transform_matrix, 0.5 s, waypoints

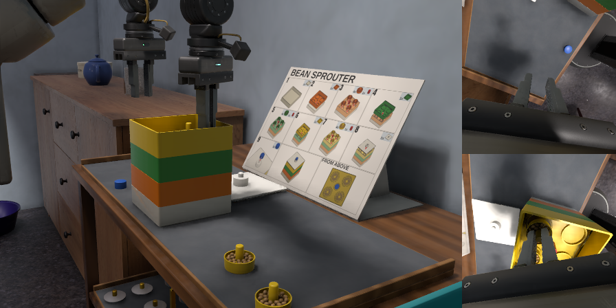R 472 -70 187, 0 0 -100, -87 -50 0, 10. L 441 212 215, 0 0 -100, -97 -26 0, 25. Camera 99 -833 341, 47 85 -24, 88 -48 1
right matrix: 0.497 -0.868 0.001 0.472 -0.868 -0.497 -0.002 -0.070 0.002 0.000 -1.000 0.187; gripper: 0.010
left matrix: 0.255 -0.967 0.003 0.441 -0.967 -0.255 -0.002 0.212 0.003 -0.002 -1.000 0.215; gripper: 0.025

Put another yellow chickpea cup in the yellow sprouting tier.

right matrix: 0.498 -0.867 0.001 0.472 -0.867 -0.498 -0.003 -0.071 0.003 0.000 -1.000 0.181; gripper: 0.000
left matrix: 0.256 -0.967 0.002 0.442 -0.967 -0.256 -0.002 0.212 0.003 -0.002 -1.000 0.215
